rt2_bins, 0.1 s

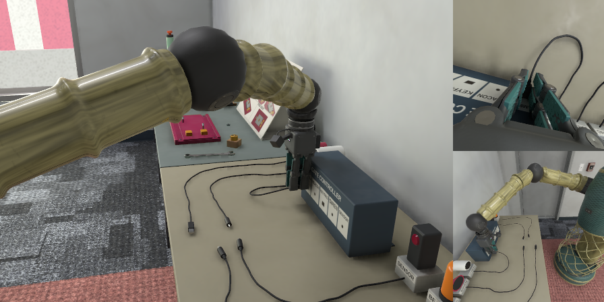R 948 58 68, 0 0 -100, 26 96 0, 14. Base. Camera 331 -754 557, 42 83 -37, 89 -45 -1

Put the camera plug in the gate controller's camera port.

0 128 128 128 128 128 128 169 128 128 128
